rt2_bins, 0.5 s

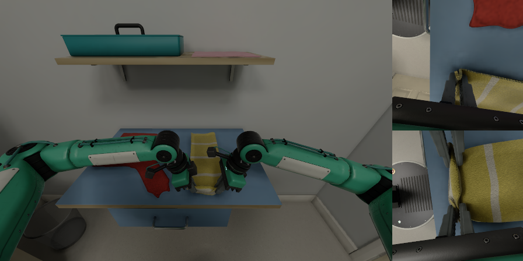R 441 -81 839, 0 35 -94, 100 3 1, 9. L 445 11 839, 1 -35 -94, 100 4 0, 8. Base. Head 0 33. Camera 143 0 1285, 84 0 -55, 0 -100 0

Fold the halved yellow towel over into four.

0 155 127 151 127 124 130 241 154 127 150 129 125 130 243 128 128 128 128 128
